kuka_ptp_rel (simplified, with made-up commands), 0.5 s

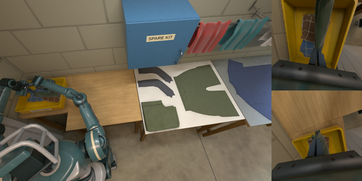R joints 96 -5 -76 46 -106 99 -20, 594 23 181, 20 -6 -98, -91 36 -21, 3. L joints 97 23 -79 51 84 -93 -84, 648 203 182, 19 -7 -98, -91 36 -20, 4. Torso joints 323. Base. Camera -104 -384 1080, 45 -20 -87, -37 -93 2

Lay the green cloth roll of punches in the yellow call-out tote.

R: PTP_REL {A1 -0.02, A2 -0.04, A3 0.00, A4 -0.19, A5 -0.01, A6 -0.05, A7 -0.13}
R: GRIP(0.1)
L: PTP_REL {A1 -0.01, A2 -0.15, A3 -0.03, A4 -0.26, A5 -0.01, A6 0.02, A7 -0.11}
L: GRIP(0.0)
SET_base({forward -10.4, left 14.7, turn_left 6.23})
